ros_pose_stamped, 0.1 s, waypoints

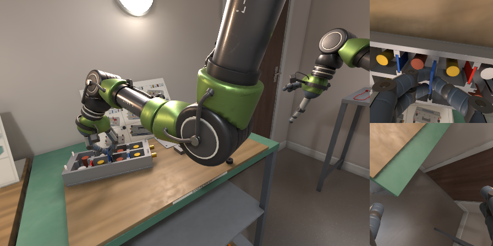R 394 -221 186, 67 -7 -74, 62 -48 62, 126, tips 0 -75 146, 12 74 147, -12 74 147. L 521 470 102, 23 -13 -97, 8 99 -11, 0, tips 0 7 144, 12 -7 146, -12 -8 146. Base. Camera -70 411 404, 86 -34 -38, -39 -92 -6
right_pose: {position: {x: 0.3944, y: -0.2209, z: 0.1856}, orientation: {x: 0.808, y: 0.464, z: 0.294, w: 0.213}}
right_gripper: {position: 0.1261}
right_thumb: {thumb_x: 0.0000, thumb_y: -0.0748, thumb_z: 0.1456}
right_index: {index_x: 0.0115, index_y: 0.0737, index_z: 0.1467}
right_middle: {middle_x: -0.0115, middle_y: 0.0737, middle_z: 0.1467}
left_pose: {position: {x: 0.5206, y: 0.4700, z: 0.1018}, orientation: {x: 0.035, y: 0.991, z: -0.061, w: 0.117}}
left_gripper: {position: 0.0000}
left_thumb: {thumb_x: 0.0000, thumb_y: 0.0075, thumb_z: 0.1443}
left_index: {index_x: 0.0115, index_y: -0.0074, index_z: 0.1461}
left_middle: {middle_x: -0.0115, middle_y: -0.0082, middle_z: 0.1457}
base: {forward: 0.0000, left: 0.0000, turn_left: 0.000}

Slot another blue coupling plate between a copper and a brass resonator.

right_pose: {position: {x: 0.3945, y: -0.2210, z: 0.1856}, orientation: {x: 0.808, y: 0.464, z: 0.294, w: 0.212}}
right_index: {index_x: 0.0115, index_y: 0.0736, index_z: 0.1468}
right_middle: {middle_x: -0.0115, middle_y: 0.0736, middle_z: 0.1468}
left_pose: {position: {x: 0.5258, y: 0.4696, z: 0.0913}, orientation: {x: 0.032, y: 0.996, z: -0.060, w: 0.066}}
left_thumb: {thumb_x: 0.0000, thumb_y: -0.0106, thumb_z: 0.1352}
left_index: {index_x: 0.0115, index_y: 0.0078, index_z: 0.1390}
left_middle: {middle_x: -0.0115, middle_y: 0.0068, middle_z: 0.1387}
base: {forward: 0.0003, left: 0.0000, turn_left: 0.000}
